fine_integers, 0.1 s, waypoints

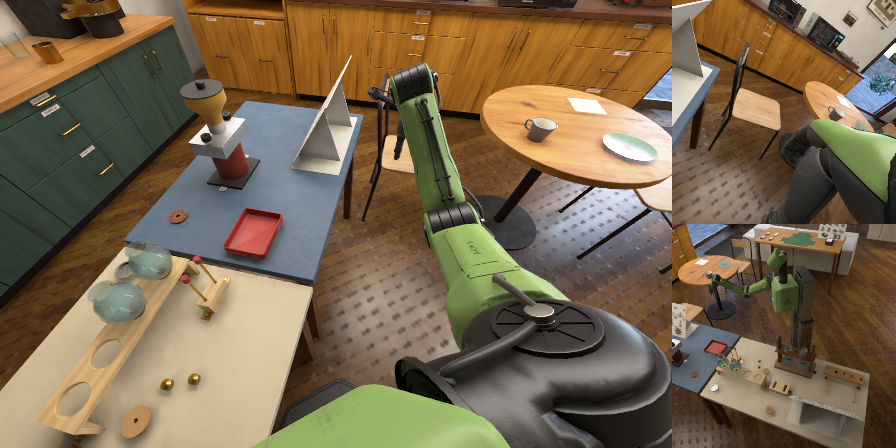R 587 -461 251, -1 4 -100, 47 -88 -4, 76, tips 15 1 125, 24 92 125, 6 93 125, -10 40 66. Base. Head -25 52. Camera 119 -32 685, 56 -26 -79, -42 -91 0
58743,-46099,25078,-30035,-7524,22,7627,1458,99,12473,2392,9199,12548,602,9254,12527,-985,4041,6614,0,0,0,-4370,9086

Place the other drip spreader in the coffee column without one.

58757,-45959,25102,-30018,-7625,-5,7620,1464,105,12475,2389,9213,12547,599,9268,12528,-984,4040,6623,14,1,681,-4367,9086
